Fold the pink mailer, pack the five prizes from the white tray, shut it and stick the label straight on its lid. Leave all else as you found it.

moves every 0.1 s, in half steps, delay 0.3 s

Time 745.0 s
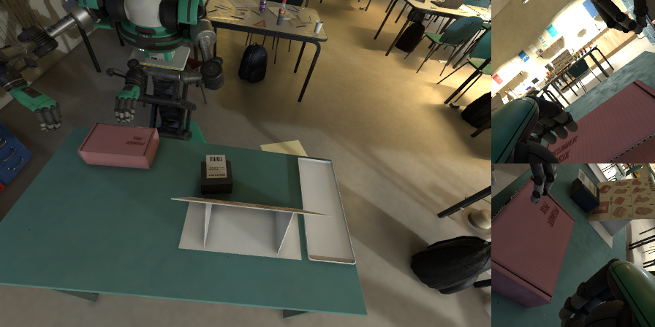C552 R348654394496597477598500482000t514543624i521553626m504551625r488551622l472553609e303628484 L394667428499585447500553585066t515493624i521413626m504413625r487412622l473411609e479634469

hold
hold
hold
R500498500
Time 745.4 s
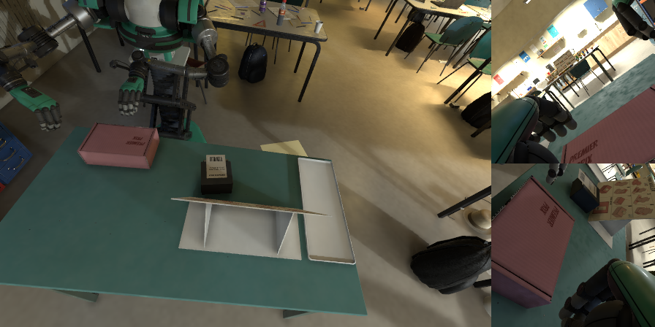C552 R348654395496597477598500482000t514543624i521553626m504551625r488551622l472553609e303628484 L398659430499585447500553585072t515497624i521410626m504410625r487409622l472407608e485631470

hold
R500496500
hold
hold
hold
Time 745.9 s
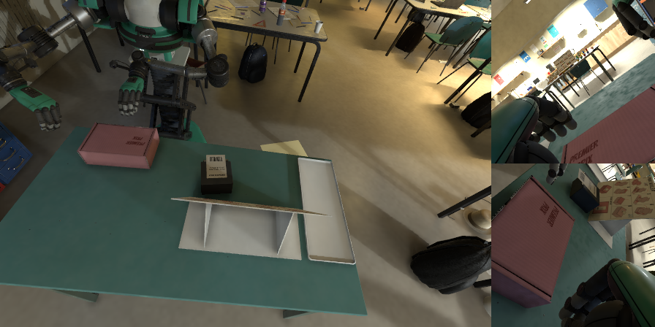C552 R348654394496597477598500482000t514543624i521553626m504551625r488551622l472553609e303628483 L398659430499585447500553585072t515497624i521410626m504410625r487409622l472407608e485631470

Lt500501500i499499500m500501500
Lt500504500i498495500m500513497r500507499l500502501
Lt500509500i496490500m501534482r500529490l502520503
Lt500513499i495490499m502540463r502548467l506545491
Lt500511499i496491498m502530455r503540453l507551464
Lr502519458l503529452
